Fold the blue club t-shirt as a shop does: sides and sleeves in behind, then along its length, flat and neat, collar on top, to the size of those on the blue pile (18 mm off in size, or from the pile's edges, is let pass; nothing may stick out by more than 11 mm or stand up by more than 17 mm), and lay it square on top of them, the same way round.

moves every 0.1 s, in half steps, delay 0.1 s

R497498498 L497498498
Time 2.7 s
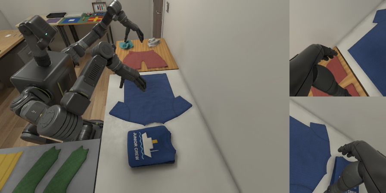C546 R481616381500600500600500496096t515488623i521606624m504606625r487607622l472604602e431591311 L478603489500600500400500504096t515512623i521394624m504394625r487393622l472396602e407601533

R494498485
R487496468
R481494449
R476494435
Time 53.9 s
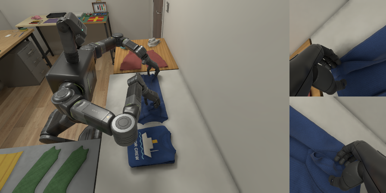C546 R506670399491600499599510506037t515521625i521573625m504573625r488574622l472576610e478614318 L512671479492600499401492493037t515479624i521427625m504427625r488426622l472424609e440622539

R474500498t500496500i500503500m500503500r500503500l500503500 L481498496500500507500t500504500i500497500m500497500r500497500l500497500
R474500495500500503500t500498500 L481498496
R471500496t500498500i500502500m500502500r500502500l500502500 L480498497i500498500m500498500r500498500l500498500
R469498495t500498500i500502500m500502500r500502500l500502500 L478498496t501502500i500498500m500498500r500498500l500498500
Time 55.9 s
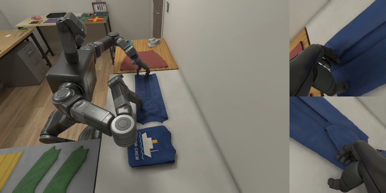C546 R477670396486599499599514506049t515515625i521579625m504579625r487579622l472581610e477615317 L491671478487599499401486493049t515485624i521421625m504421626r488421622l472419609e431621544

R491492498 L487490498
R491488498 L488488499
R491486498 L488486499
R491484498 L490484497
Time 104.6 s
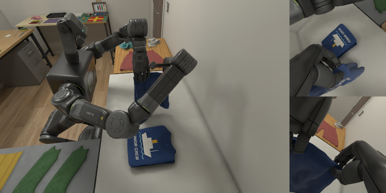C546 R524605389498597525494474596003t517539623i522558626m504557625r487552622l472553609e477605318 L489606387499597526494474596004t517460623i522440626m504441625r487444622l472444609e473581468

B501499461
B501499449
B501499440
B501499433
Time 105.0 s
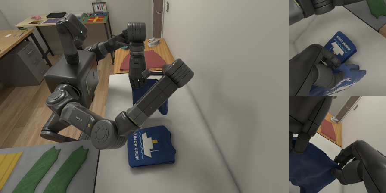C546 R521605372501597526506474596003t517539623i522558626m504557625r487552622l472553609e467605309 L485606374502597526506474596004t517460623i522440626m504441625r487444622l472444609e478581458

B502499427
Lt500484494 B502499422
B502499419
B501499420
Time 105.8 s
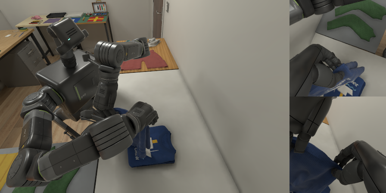C546 R492605318512597523547474585003t516539623i522558626m504557625r487552622l472553609e417605284 L461606335513597523547474584004t517460623i522440626m504441625r488445622l472445609e491581415

B501500450
B500500461
B500500473
B501499486
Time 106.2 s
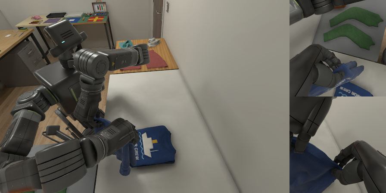C546 R479605305515597521558474577003t516539623i522558626m504557625r487552622l472553609e397605281 L450606326516597521558474577004t518460623i522440626m505441625r488445622l472445609e491581399

hold
hold
hold
hold
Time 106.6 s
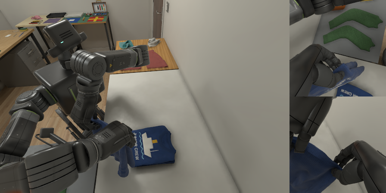C546 R478605303515597521559474577003t516539623i522558626m504557625r487552622l472553609e394605281 L449606324516597520559474576004t518460623i522440626m505441625r488445622l472445609e490581396

hold
hold
R499498502
hold
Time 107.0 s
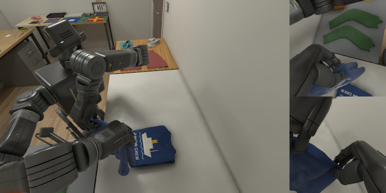C546 R477605303515597521559474577003t516539623i522558626m504557625r487552622l472553609e394605281 L449606325516597520559474576004t518460623i522440626m505441625r488445622l472445609e490581396

hold
hold
hold
hold
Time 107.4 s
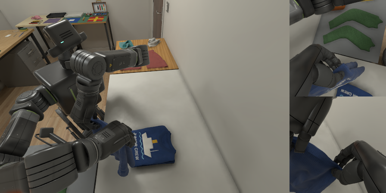C546 R477605303515597521559474577003t516539623i522558626m504557625r487552622l472553609e394605281 L449606325516597520559474576004t518460623i522440626m505441625r488445622l472445609e490581396

hold
hold
hold
hold
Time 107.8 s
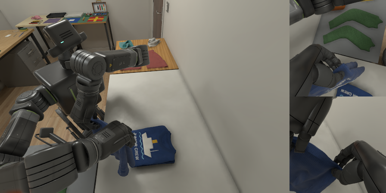C546 R477605303515597521559474577003t516539623i522558626m504557625r487552622l472553609e394605281 L449606325516597520559474576004t518460623i522440626m505441625r488445622l472445609e490581396

hold
R504498505 L504498505
R509498504501502498500 L510498507501502498500
R514498505501504498500 L517498510501504498500
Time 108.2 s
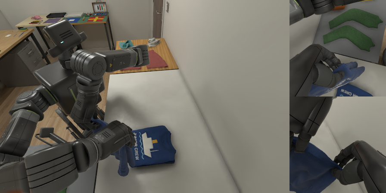C546 R478605303515597521559474577003t516539623i522558626m504557625r487552622l472553609e394605281 L449606325516597520559474576004t518460623i522440626m505441625r488445622l472445609e490581396

R518498506501506498500 L523498512503506500500
R522498507501508498500 L529498514503508500500
R527498507502510497500 L534496515502508497500
R530498507502512497500 L539496519504510495500
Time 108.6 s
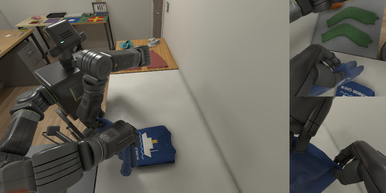C546 R482605304517596521562473574003t516539623i522558626m504557625r487552622l472553609e396605281 L454606327518596521562472573004t518460623i522440626m505441625r488445622l472445609e492582397

R531496508502512497500 L541498518504512495500
R536496509502512497500 L545498521505514496500
R540498510502514497500 L551498522505514496500
R540498510502516497500 L555498523504514495500
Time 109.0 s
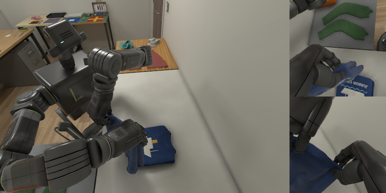C546 R488605305521595522567470568003t516539623i522558626m504557625r487552622l472553609e398605282 L463606330522595522567468567004t518460623i522440626m505441625r488445622l472445609e494583399

R542498511504516495500 L558498523504514495500e512502514
R543498512504516495500 L559498524505516494500e510496517
R546500512504518495500 L561498525505518494500e506482522
R546498512502518494500 L563498526505518494500e507488520
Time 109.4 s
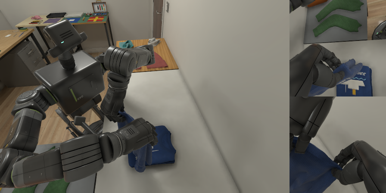C546 R497605306526594521573467559003t516539623i522558626m504557625r487552622l472553609e402605284 L475606334528593523573464559004t518460623i522440626m505441625r488445622l472445609e497583402

R548498513502518494500 L565498526505518494500e507492518
R548498513502518494500 L565500526505518494500e507494518
R549498514504518495500 L568498526503518492500e506490519
R548498516502518494500 L565498526503518492500e506496515
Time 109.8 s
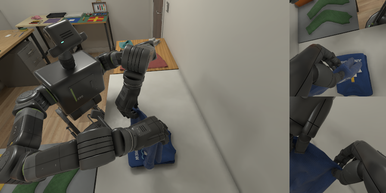C546 R507605308531593519579463550003t516539623i522558626m504557625r487552622l472553609e406605286 L488606338534591522578459548004t518460623i522440626m505441625r488445622l472445609e498581406

R548500516503520492500 L568500526503518492500e505494514
R546500515503520492500 L567500524504518491500e500488513
R545500513502518494500 L567500524504518491500e502494511
R545498513502518494500 L565500523503518492500e504500505
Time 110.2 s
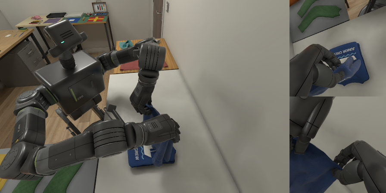C546 R517605310537591517583459538003t516539623i522558626m504557625r487552622l472553609e409604288 L502606342542589519581454537004t518460623i522440626m505442625r488445622l472445609e500579410

R545500513502518494500 L565502523503516492500e505506506
R544502515502516494500 L561502522503516492500e505506504
R541502515502516494500 L557502520503516492500e503506502
R539502514502516494500 L555504520502516494500e504504501
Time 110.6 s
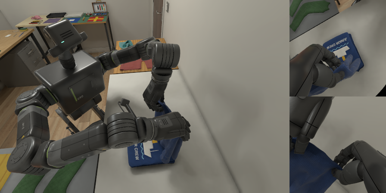C546 R526606313542590514585456528003t516539623i522558626m504557625r487552622l472553609e414603291 L515607346548586516582450527004t518460623i522440626m505442625r488445622l472445609e501579412

R536502512499516494500 L553502519502514494500
R533502512499514494500 L551502518502514494500
R530504513501512496500 L545502516502512494500i499512496
R527502510501512496500 L540504513500512493500
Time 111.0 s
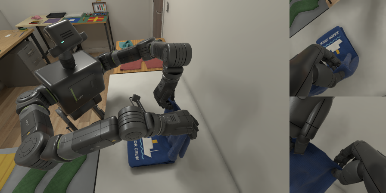C546 R534607315546588510586453519003t516539623i522558626m504557625r487552622l472553609e418602294 L526608349552584512582447518004t518460623i521440626m505442625r488445622l472445609e501580413

R523502509501510496500e516490515 L536502512499510494500m500505498
R518500509500508497500 L532502511501508496500
R517500507500508497500 L524500511501508496500r500502499
R514500505500508497500 L518500509
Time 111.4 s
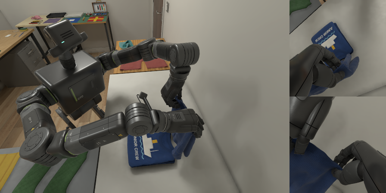C546 R539607316548587508586451514003t516539623i522558626m504557625r487552622l472553609e421601297 L533609351555583509582444513003t518460623i521440626m504442625r488445622l472445609e502581413

R509502504 L514500505500504497500
hold
hold
hold
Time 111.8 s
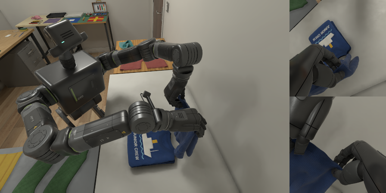C546 R541608317549587506586450512003t516539623i522558626m504557625r487552622l472553609e422600299 L536609352557582507581443511003t518460623i521440626m504442625r487446622l472445609e502582413

hold
hold
hold
hold
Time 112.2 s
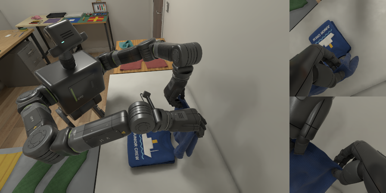C546 R541608317549587506586450512003t516539623i522558626m504557625r487552622l472553609e422600299 L536609352557582507581443511003t518460623i521440626m504442625r487446622l472445609e502582413

R496496499
hold
hold
hold
hold
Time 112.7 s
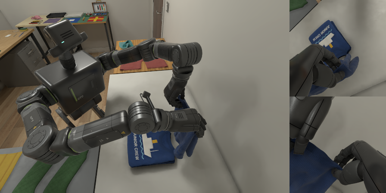C546 R541608317549587506586450512003t516539623i522558626m504557625r487552622l472553609e422600299 L536609352557582507581443511003t518460623i521440626m504442625r487446622l472445609e502582413

hold
hold
hold
hold
hold
